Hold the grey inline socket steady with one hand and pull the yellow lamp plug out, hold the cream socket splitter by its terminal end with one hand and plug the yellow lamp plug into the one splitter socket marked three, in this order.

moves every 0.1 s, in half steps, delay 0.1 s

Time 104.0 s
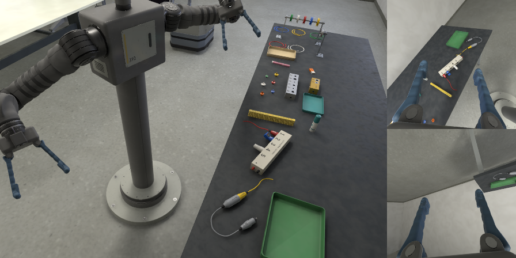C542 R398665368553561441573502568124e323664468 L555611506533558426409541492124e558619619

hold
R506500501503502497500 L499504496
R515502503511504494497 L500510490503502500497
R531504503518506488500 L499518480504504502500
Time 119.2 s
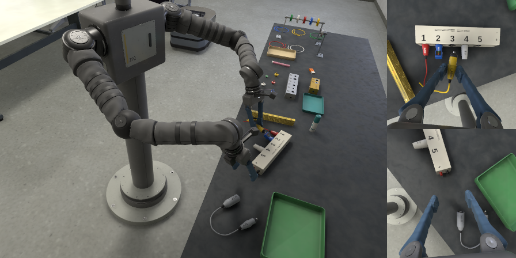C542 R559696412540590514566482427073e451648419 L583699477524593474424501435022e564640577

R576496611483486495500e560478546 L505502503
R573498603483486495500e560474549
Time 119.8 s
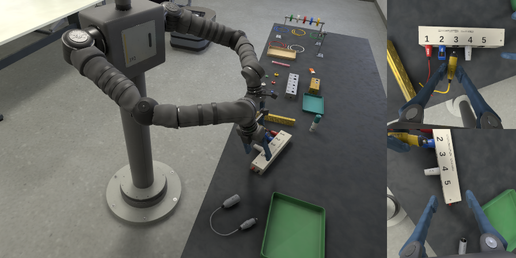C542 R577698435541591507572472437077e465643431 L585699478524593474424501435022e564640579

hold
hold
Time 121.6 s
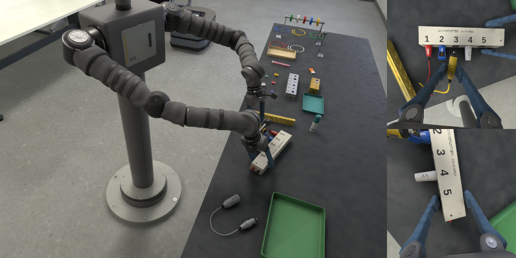C542 R583713437542590506573470438069e473645444 L585699478524593473424501435022e564640579

R500500500
R500500500500500500460
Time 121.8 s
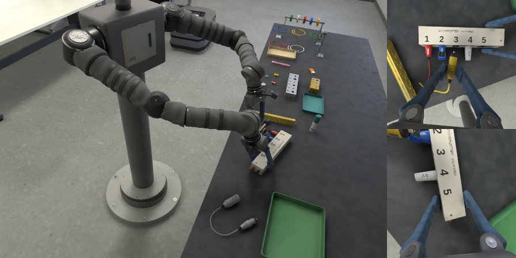C542 R583713437542590506572470438060e473645444 L585699478524593473424501435022e564640579

R500500500500500500490
R500500500500500500490
R500500500500500500490
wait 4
R500500500500502500500
R497500503500508500500
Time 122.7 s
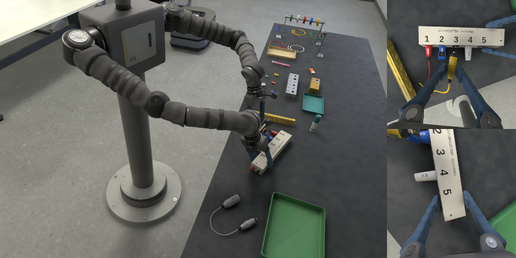C542 R583713437542590506572471438060e473645444 L585699478524593473424501435022e564640579

R493500508500516500500
R489500512500520500500e481512477 L502510496
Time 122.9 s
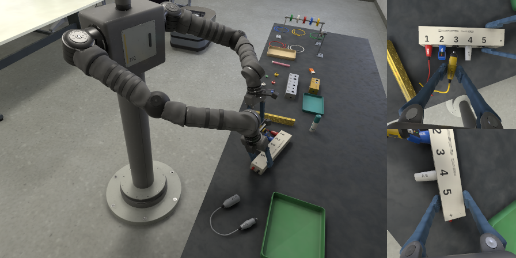C542 R583713437542590506572471437060e473645444 L585699478524593473424501435022e564640579

R487502513500522500500e481508477 L507518492500498500500
R490508510 L508526488
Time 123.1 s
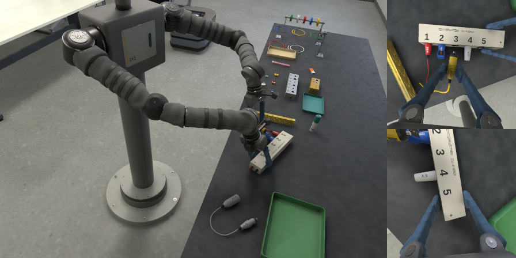C542 R582713438543590503568471432059e472647442 L585700478524593473424501435022e564640579

R494514505 L508526488
R497516503 L507520492
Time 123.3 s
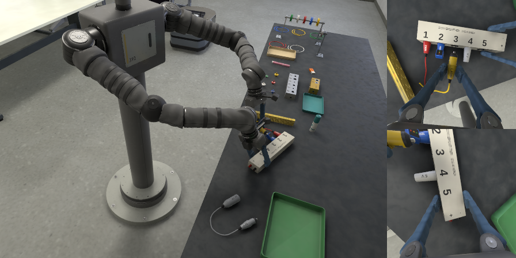C542 R582713439543590501564470429059e470647440 L585702477524593474425501434022e564641578

hold
hold
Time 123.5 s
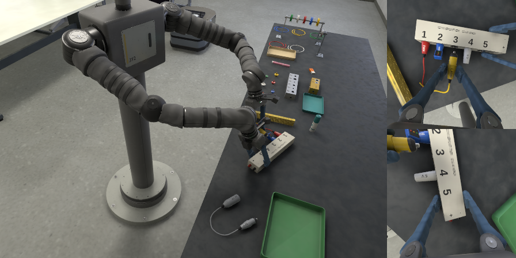C542 R582713439543590501563471428059e470647440 L586704476524593474425501434022e563642577

hold
L502516499498498501500
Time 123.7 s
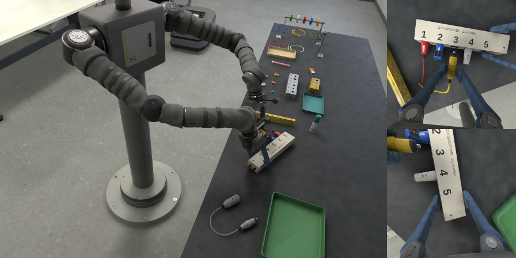C542 R582713439543590501563471428059e470647440 L586704476524593474425501434022e563643577

L502532496
L503548495
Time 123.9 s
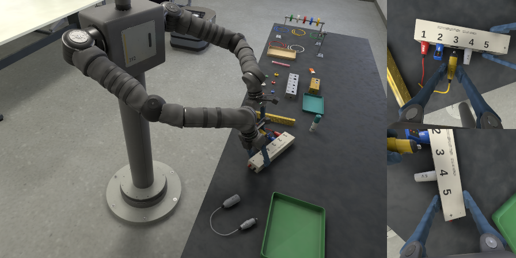C542 R581713439543590501563471428059e470647440 L586706476524593474425500434022e563643577

L505552491500498500500
L508546488
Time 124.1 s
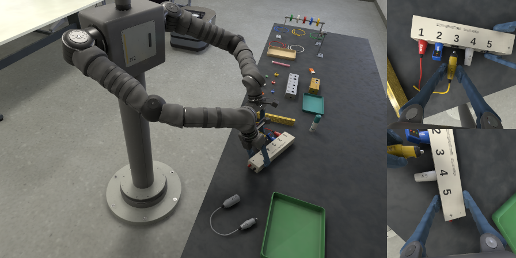C542 R581713439543590501563471428059e470647440 L586710475524593473425500433022e562645576

L512532486499498498500
L510516490
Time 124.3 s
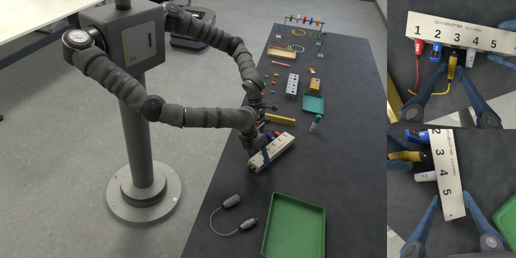C542 R581713439543590501563471428059e470647440 L587714474524593474426500433022e562647575

hold
hold
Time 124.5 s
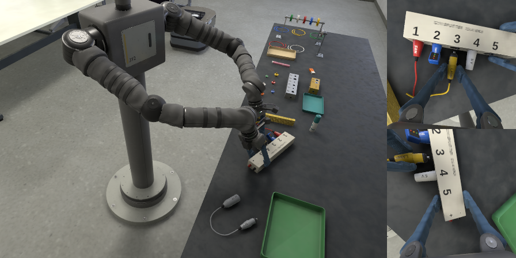C542 R581713439543590501563471428059e470647440 L588715474525593473426500433022e561648574

hold
R498520501 L506498495
R498522501 L511498488
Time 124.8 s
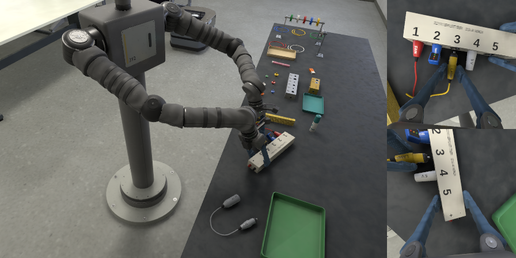C542 R581713439543590501563471428059e470647440 L588715473525593473426500433022e561648573

R498524501 L516498482
R498526501 L519500479
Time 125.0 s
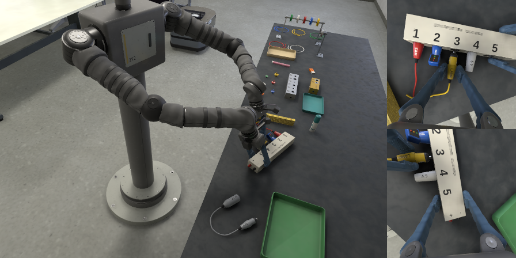C542 R582713439542591501563471428059e471647440 L589715472525593473426500433022e561648573

R497526503499498498500 L521500478
R497526503499496498500 L521500478
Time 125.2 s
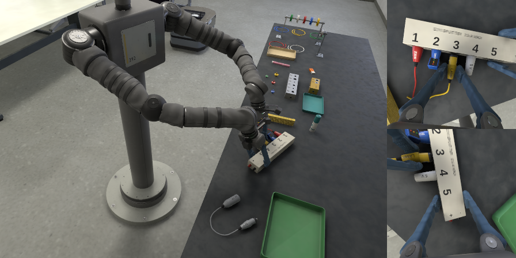C542 R582713439542591501563471428059e471647440 L591715471525593473426500433022e561648571

R497526503499494498500 L518500481
R497526503497492500500 L516500485
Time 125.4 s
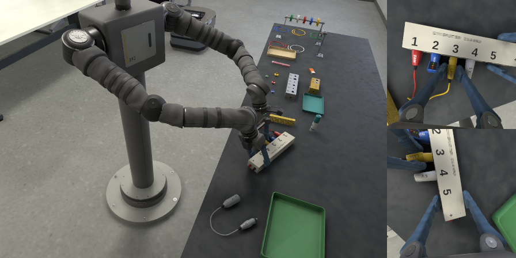C542 R582713439543590501563471428059e471647440 L592715469524593474426500433022e561648569

R497526503497492500500 L511500488
hold
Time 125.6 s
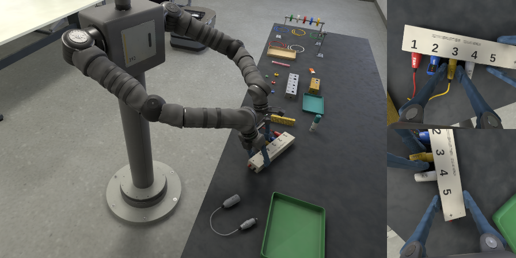C542 R582713439543590502563471428059e470647440 L593715468524593474426500432022e561648567

hold
R495526504
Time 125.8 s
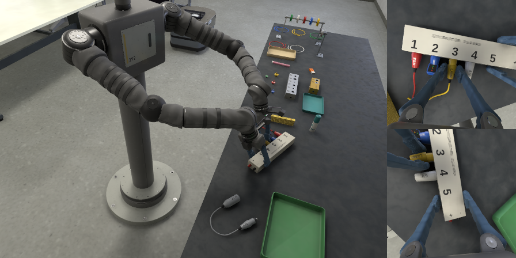C542 R582713439543590502563471428059e470647440 L593715468524593474426500432022e561648567

hold
hold
hold
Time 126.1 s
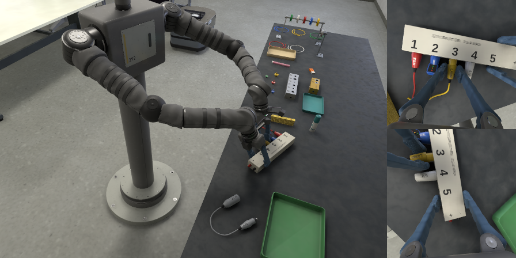C542 R582713439543590502563471428059e470647440 L593715468524593474426500432022e561648567

L506500495497502500510
L506500495497502500506
hold
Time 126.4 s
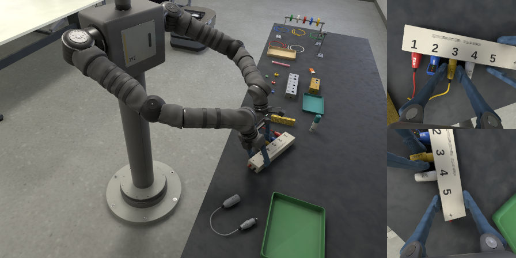C542 R582713439543590502563471428059e470647440 L593715468524593474426500433022e561648567

hold
L501502502
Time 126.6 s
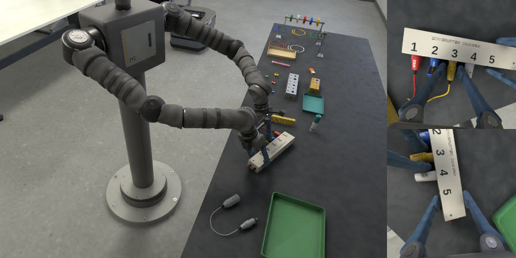C542 R582713439544590502564471429059e470647440 L593714467524593472426499433032e561648567

L497502505
L495502507
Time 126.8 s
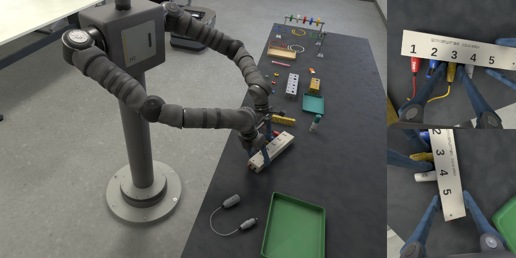C542 R582713439543590502565471430059e470647440 L593714467524593472426499433028e561648567

L495502507
L495500504
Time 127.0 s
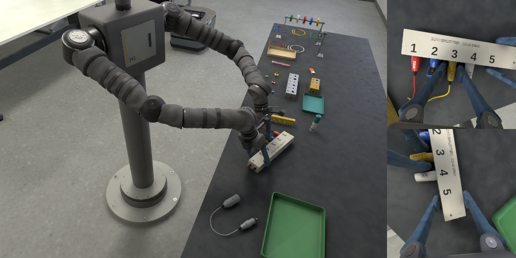C542 R582713439543590502565471430059e470647440 L593714468524593472426500433028e561648568

hold
hold
